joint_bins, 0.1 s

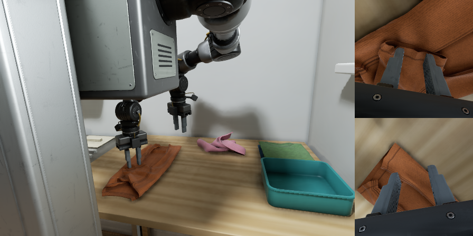R joints 81 3 -101 70 -73 -10 10, 570 -49 118, 10 0 -100, -54 -84 -5, 40. L joints 78 6 -123 109 -61 -23 61, 355 86 36, 0 0 -100, 76 -65 0, 30. Torso joints 845. Base. Camera -300 -298 388, 93 28 -24, 28 -96 -5

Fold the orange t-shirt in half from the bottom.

127 127 129 125 128 128 131 93 131 129 129 130 127 130 130 72 128 128 128 128
